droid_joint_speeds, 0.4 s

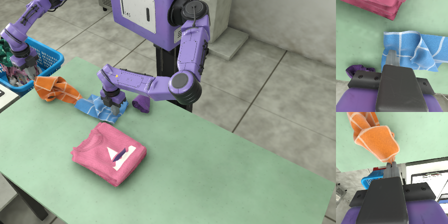R joints 56 51 123 96 -70 -119 -20, 525 -270 917, 0 0 -100, 99 15 0, 3. L joints 73 36 77 115 -86 -89 121, 374 78 814, 0 -1 -100, 20 -98 1, 0. Torso joints 782. Base. Camera 878 828 1835, -48 -43 -76, -66 75 0

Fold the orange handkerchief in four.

[0.02, 0.02, 0.00, -0.02, 0.02, 0.00, -0.02, 0.94, 0.00, 0.00, 0.00, 0.00, 0.00, 0.00, 0.00, 1.00, 0.000, 0.000, 0.000, 0.000]
